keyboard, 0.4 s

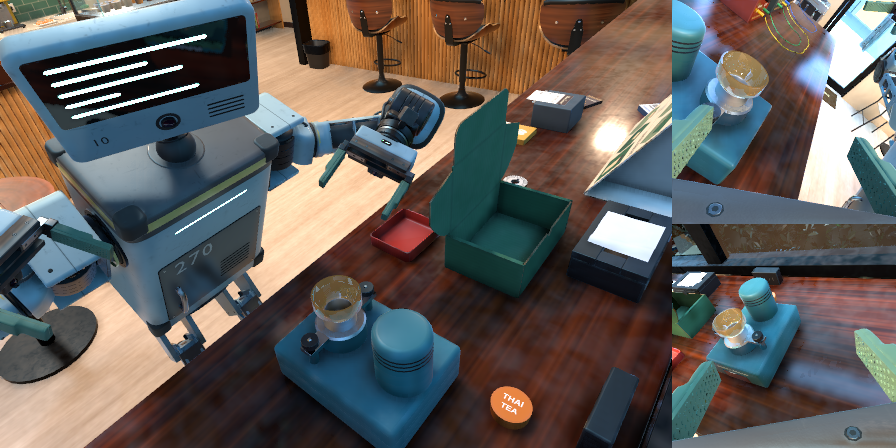R -347 328 366, 89 42 -15, -19 7 -98, 110. L -17 411 623, -55 33 -77, -82 -36 44, 110. Base. Camera 650, -7 60 80, 99 12 0

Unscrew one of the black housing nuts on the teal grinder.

L> r1 s10 i1 e2 l5 x40
